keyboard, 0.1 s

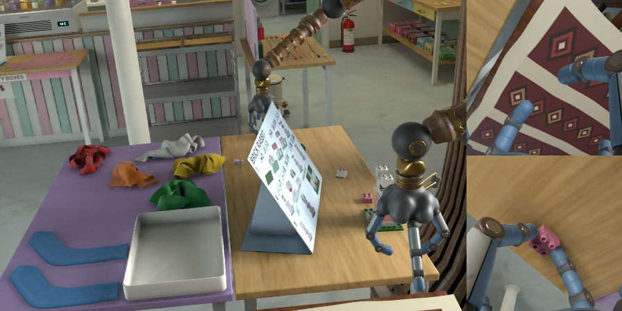R 70 887 2207, 0 100 0, -99 0 -15, 30, tips 0 -26 179, 146 0 158, 0 24 179, -146 0 158. L 342 751 1056, 0 100 0, 100 0 -9, 53, tips 0 36 166, 146 0 158, 0 -36 166, -146 0 158. Base. Camera 909, -3 41 91, 100 8 0

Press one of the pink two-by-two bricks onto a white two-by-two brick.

R> x16 thumb 0 -2 -1 middle 0 3 -1
